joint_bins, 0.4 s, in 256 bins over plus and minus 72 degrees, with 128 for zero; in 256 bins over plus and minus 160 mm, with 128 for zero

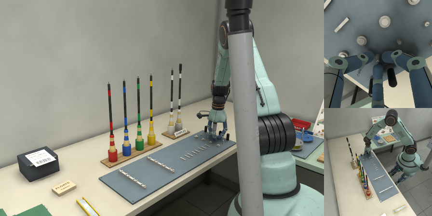R joints 39 28 109 12 35 20, 339 -301 24, 0 0 -100, 36 -93 0, 16, tips 0 -16 146, 14 8 146, -14 8 147. Torso joints 161. Base. Camera -342 762 603, 67 -67 -33, -71 -71 1

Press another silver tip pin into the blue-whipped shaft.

128 128 128 128 128 128 14 128 133 128 125 127 128 131 126 128 128 128 128 128
